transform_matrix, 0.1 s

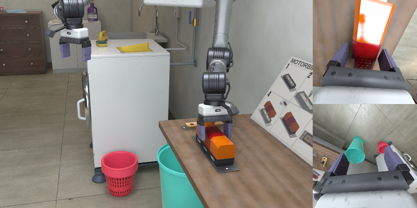R 536 -163 272, 0 0 -100, 0 -100 0, 94. L 494 393 66, 16 15 -98, 68 -73 0, 78. Base. Camera 1413 699 532, -81 -47 -35, -51 86 2
right matrix: 1.000 0.000 0.000 0.536 0.000 -1.000 -0.001 -0.163 0.000 0.001 -1.000 0.272; gripper: 0.094
left matrix: 0.712 0.684 0.159 0.494 0.668 -0.729 0.148 0.393 0.217 0.001 -0.976 0.066; gripper: 0.078
base: 0.000 0.000 0.000

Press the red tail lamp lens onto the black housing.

left matrix: 0.712 0.684 0.159 0.494 0.668 -0.730 0.147 0.393 0.216 0.001 -0.976 0.105
